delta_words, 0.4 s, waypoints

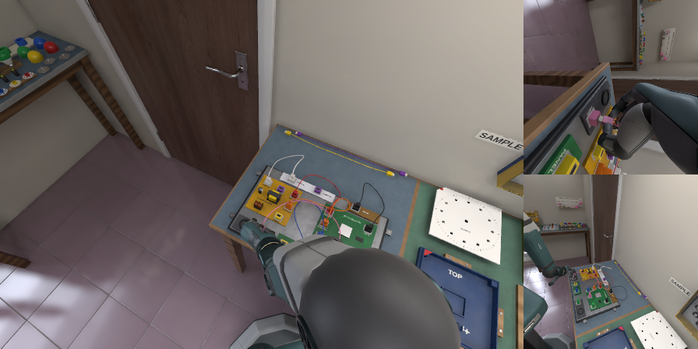R 4 711 256, 32 75 58, -88 0 48, 3, tips 18 33 107, 18 58 108, 7 44 65. Base. Head 77 58. Camera 743, 0 85 52, 100 0 0

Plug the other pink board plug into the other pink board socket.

R left 1 near 5 tipaway 5 ccw 1 tipleft 1 close 3t501506497i501493497m500500498 B500500500 E499500
